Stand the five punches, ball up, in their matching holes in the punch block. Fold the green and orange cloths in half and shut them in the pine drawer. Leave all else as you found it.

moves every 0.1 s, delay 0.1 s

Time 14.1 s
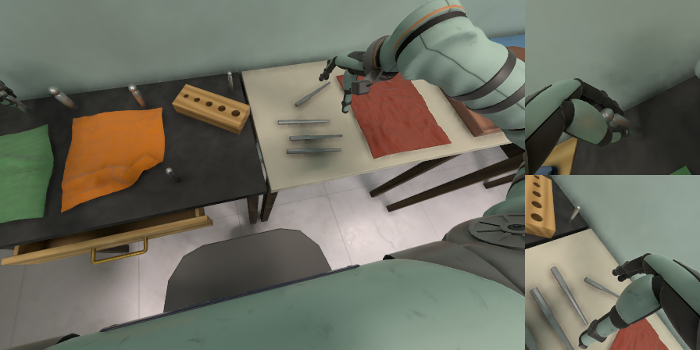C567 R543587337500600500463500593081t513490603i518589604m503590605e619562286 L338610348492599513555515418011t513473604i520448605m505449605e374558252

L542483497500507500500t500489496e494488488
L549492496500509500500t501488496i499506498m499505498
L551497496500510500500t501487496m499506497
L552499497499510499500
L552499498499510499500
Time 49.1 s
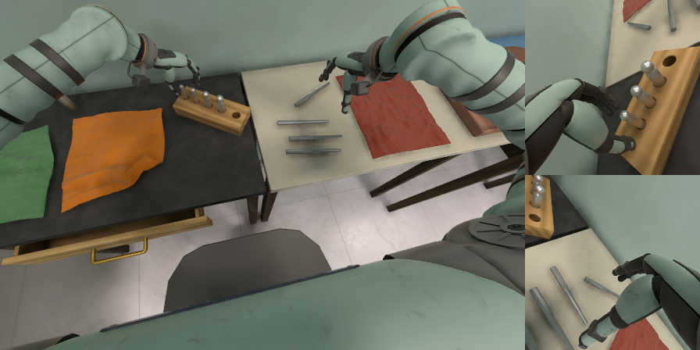C567 R543587337500600500463500593081t513490603i518589604m503590605e618562286 L451604357503600501427503432041t513488605i520434606m506434606e396562279

L456492498499483500500
L454498498499483500500
L454499498500483500500
L454499498500482500500
L454498498499482501500
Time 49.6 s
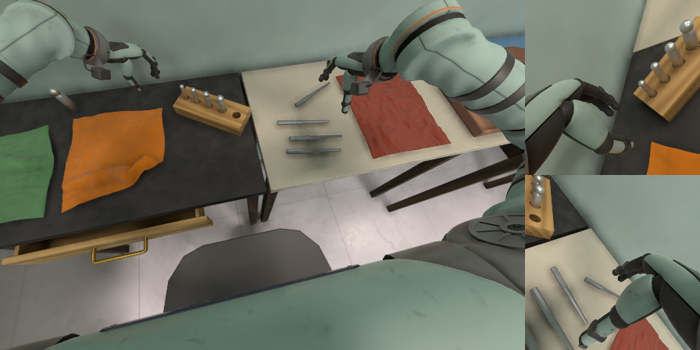C567 R543587337500600500463500593081t513490603i518589604m503590605e618562286 L427600356503600502452503412041t513488605i520434606m506434606e384557270

L454499498499483501500
L454499498500483501500
L454498498500482501500
L454499498499482501500
L455499498499483501500
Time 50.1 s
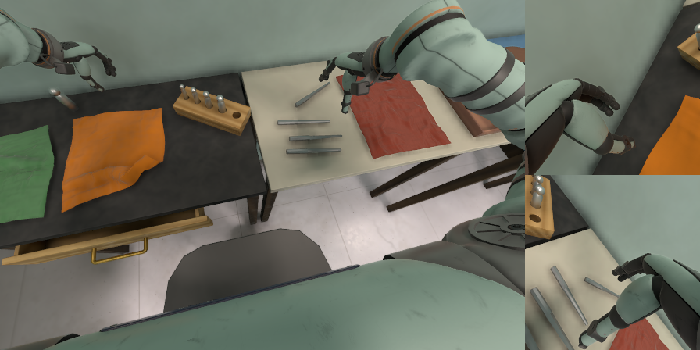C567 R543587337500600500463500593081t513490603i518589604m503590605e618562286 L401600356502600501485501401041t513488605i520434606m506434606e378554262

L455499498500483501500
L455498498500483501500
L455498498500483500500
L457499498500483501500
L460501498500484501500e502497504
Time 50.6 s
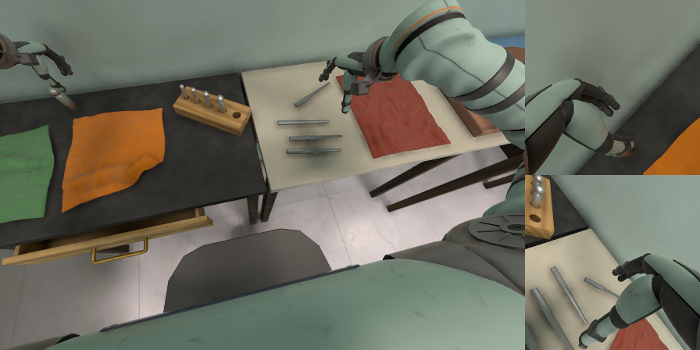C567 R543587337500600500463500593081t513490603i518589604m503590605e618562286 L375601355501600500518500402041t513488605i520434606m506434606e376552258

L470504499500488501500
L482507499500493501500
L492506499500497501500
hold
hold
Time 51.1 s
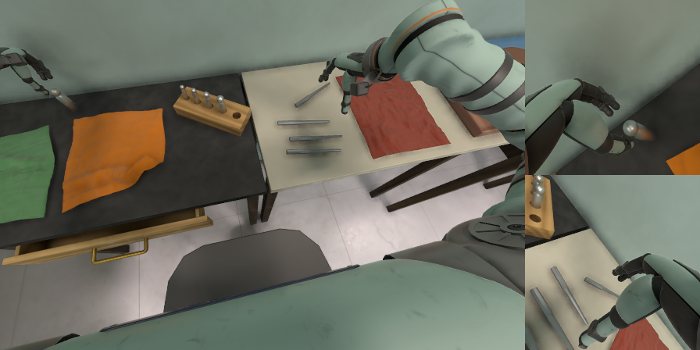C567 R543588337500600500463500593081t513490603i518589604m503590605e618562286 L363604355500600500533500406041t513488605i520434606m506434606e376553260

L501498498500500500500
Lt500497500i500503500m500503500
L501505499t500494500i500505500m500506500
L501513499i500505500
L501517498500499500500t500494500i500506500m500506500
L501519499t500495500i500506500m500506500
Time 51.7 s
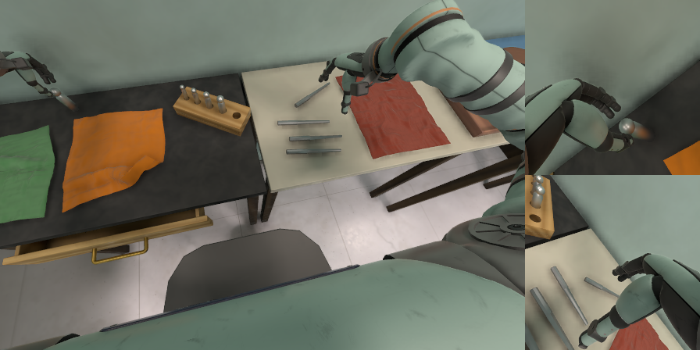C567 R543588337500600500463500593081t513490603i518589604m503590605e618562286 L363607355500600500533500406032t513483605i520439606m506439606e377554260

L501518499t500495500i500506500m500506500
L500514499t500495500i500506500m500506500
L501508498t500495500i500506500m500506500
Lt500497500i500506500m500504500
Lt500496499i500502499m500502499
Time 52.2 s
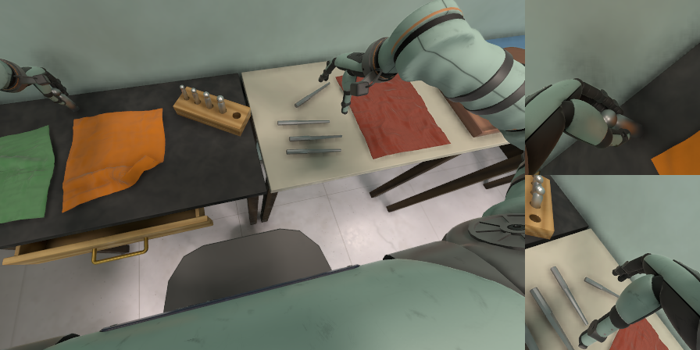C567 R543588337500600500463500593081t513490603i518589604m503590605e618562286 L364616355501600500534500406018t513477605i520447606m506447606e378559260

L500499499t501490497i499503498m499504497
Lt501484495i499505498m499506497
Li499506498
Li499507498m500507498
Lm500507497
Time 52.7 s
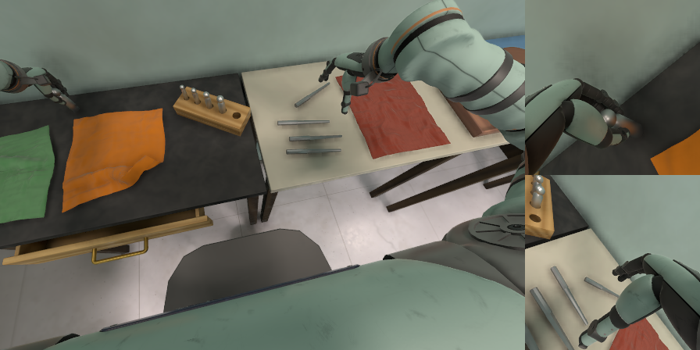C567 R543588337500600500463500593081t513490603i518589604m503590605e618562287 L364616355500600500534500406015t513476604i520448605m505447605e378559261

L500493499
L500485499
L501472499
L502459498
L503450498500501500500
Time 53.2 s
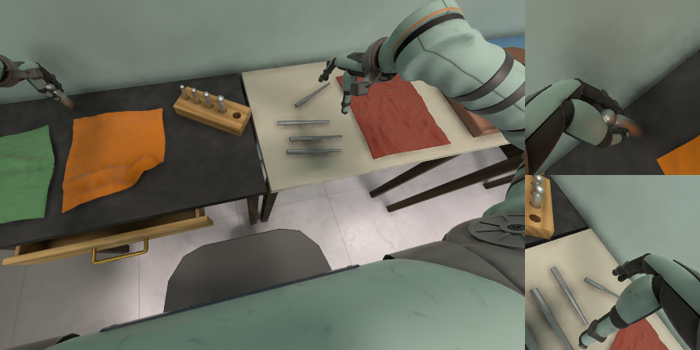C567 R543588337500600500463500593081t513490603i518589604m503590605e619562286 L364611355500600500534500406015t513476605i521448605m505448605e377556259

L508449498500502500500
L525464498500505500500
L542483496500508500500e498491498
L551494495500510500500e499495500
L554497496500511500500
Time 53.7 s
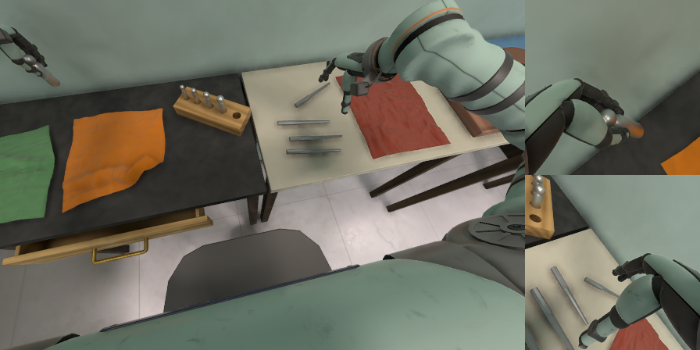C567 R543587337500600500463500593081t513490603i518589604m503590605e618562286 L374591354500600500527500404015t513476605i521448605m505447605e375547257

L554499495500511499500
L553498495500511499500
L554498495500511500500
L554498495500511500500
L553498495500511499500
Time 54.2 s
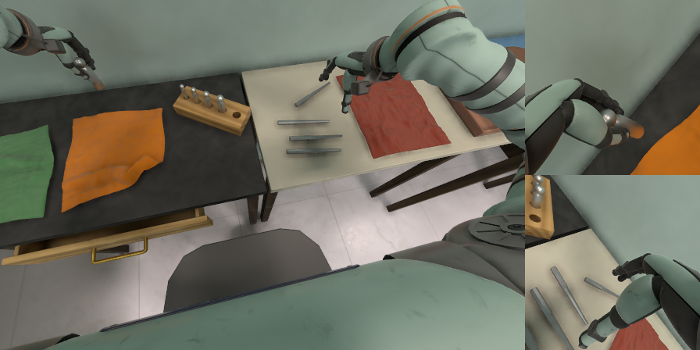C567 R543587337500600500463500593081t513490603i518589604m503590605e618562286 L403590352499600500507501400015t513476605i521448605m505447605e376547260

L553499495499511499500
L553498495499510499500
L552497495500510500500
L552498495500511500500
L552498495500511499500
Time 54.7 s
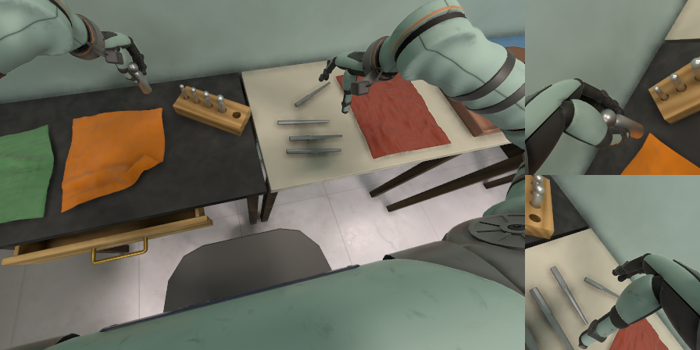C567 R543587337500600500463500593081t513490603i518589604m503590605e618562286 L433590350500600500486500401015t513476605i521448605m505447605e382549269

L552498495500511499500
L552498495500511500500
L552498495500510500500
L552497495501510499500
L552498495501511499500
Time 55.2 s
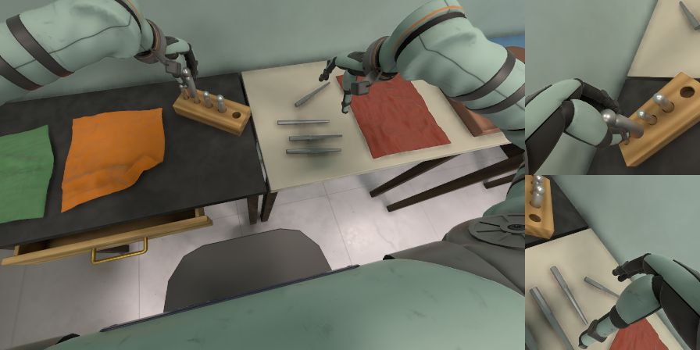C567 R543587337500600500463500593081t513490603i518589604m503590605e618562286 L462591347499600500466499406015t513476605i521448605m505447605e395551281

L550500495500511500500
L536514495500507500500
L520529496500504499500
L508530498
L501522499
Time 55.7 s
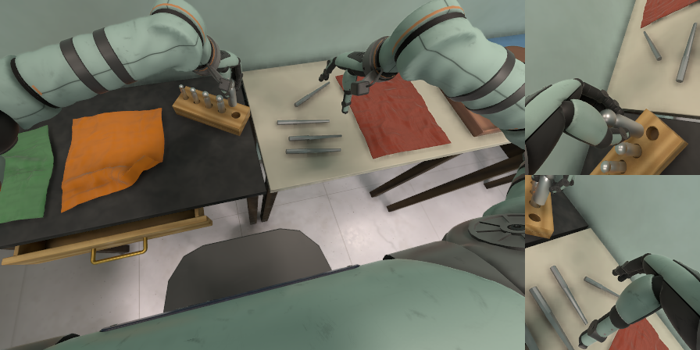C567 R543587337500600500463500593081t513490603i518589604m503590605e618562286 L485598346500600500452499412015t513476605i521448605m505447605e408557289

L499511498
L499502498
hold
hold
L499498499
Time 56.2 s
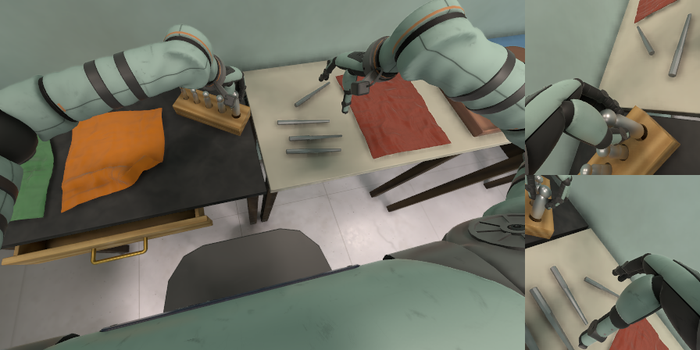C567 R543587337500600500463500593081t513490603i518589604m503590605e618562286 L486604346500600500451500413015t513476605i521448605m505447605e409561288

L498500499
L498502499
L499503499
L500503498
L499503498
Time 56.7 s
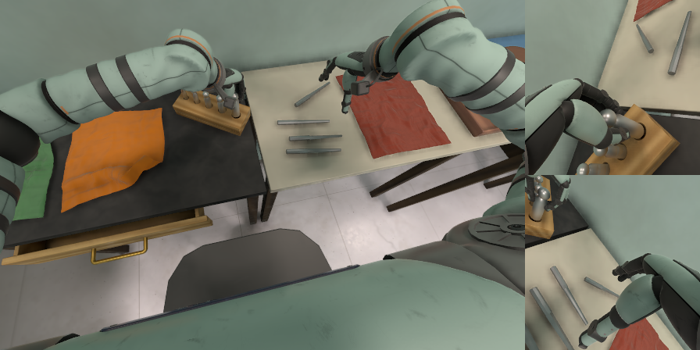C567 R543587337500600500463500593081t513490603i518589604m503590605e618562286 L485606346500600500451500413015t513476605i521448605m505447605e409562288

L499503499
L499503499
L500503499
L500503499
L499503498i498508498
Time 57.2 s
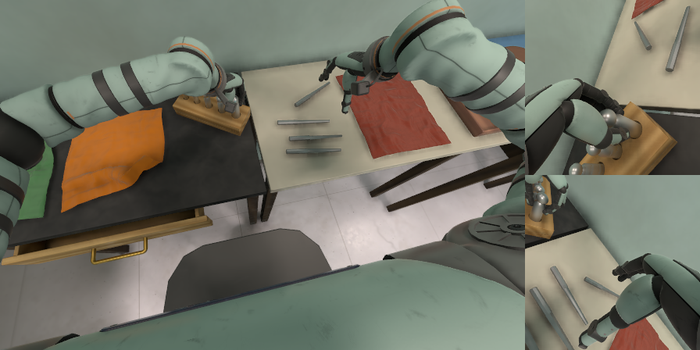C567 R543587337500600500463500593081t513490603i518589604m503590605e618562286 L485609346500600500451500413015t513476605i521448605m505447605e410564287

L499503498
L499503499
L500503499
L500503498
L499503499
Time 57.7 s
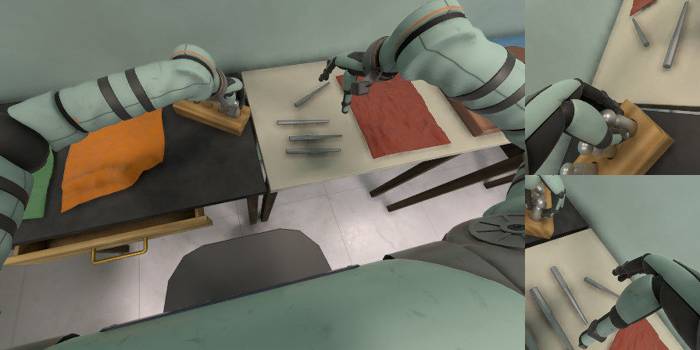C567 R543587337500600500463500593081t513490603i518589604m503590605e618562286 L485612346500600500451500413015t513476605i520448606m505448605e410566287

L499505499
L499498499
L499497499500500500500
hold
hold
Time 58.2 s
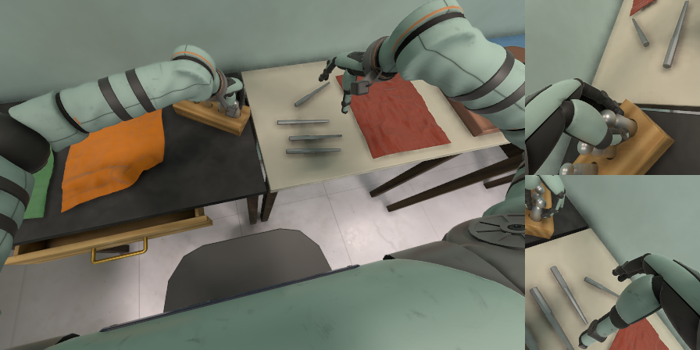C567 R543587337500600500463500593081t513490603i518589604m503590605e618562286 L485612346500600500451500413015t512476605i520448606m505448605e410566287

hold
hold
R490502501501500500500t500502501i500498501m500497500 L499499499t501489497i499505498m500505499
R478506503t500508501i500492501m500492500 Lt500496499i500502499m500502499
R468509505502500501500t500511501i500489501m500488500 Lt500501500i500499500m500499500
